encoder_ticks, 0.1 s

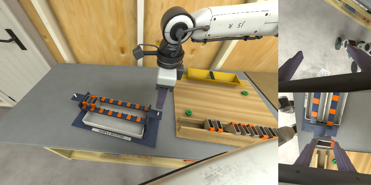R joints 112 47 -104 120 -76 85 10, 376 -181 195, -1 -1 -100, 87 -49 -1, 51. L joints 60 133 -52 136 114 -86 26, 180 450 235, 0 0 -100, 29 -96 0, 128. Torso joints 393. Base. Head -17 48. Camera 145 -23 540, 63 -20 -75, -30 -96 0
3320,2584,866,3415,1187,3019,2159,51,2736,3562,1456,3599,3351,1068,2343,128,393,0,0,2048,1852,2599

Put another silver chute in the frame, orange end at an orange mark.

3314,2467,874,3327,1201,2999,2189,41,2737,3562,1455,3598,3351,1068,2341,128,393,0,0,2048,1853,2599
